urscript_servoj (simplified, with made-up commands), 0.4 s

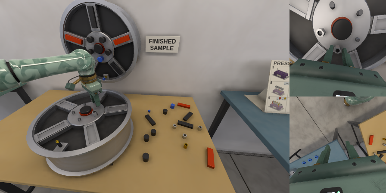R joints 115 84 -76 116 162 -146 94, 391 -421 282, 1 0 -100, 0 100 0, 50. L joints 125 66 -113 91 132 -106 36, 519 427 188, 0 1 -100, 37 93 1, 28. Torso joints 237. Base. Head 21 34. Camera 193 32 529, 77 30 -56, 37 -93 0
right: servoj([2.0023, 1.4633, -1.3332, 2.0245, 2.8243, -2.5547, 1.6328])
right: rq_move(139)
left: servoj([2.1833, 1.1469, -1.9691, 1.5963, 2.3097, -1.8547, 0.6262])
left: rq_move(190)
set_torso([0.237])
set_base([0.000, 0.000, 0.0000])
set_head([0.3740, 0.5992])

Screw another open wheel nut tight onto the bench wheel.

right: servoj([2.0042, 1.4635, -1.3329, 2.0243, 2.8276, -2.5574, 1.6352])
left: servoj([2.2786, 1.1298, -2.0984, 1.5955, 2.3288, -1.7930, 1.4443])
set_head([0.3754, 0.6008])
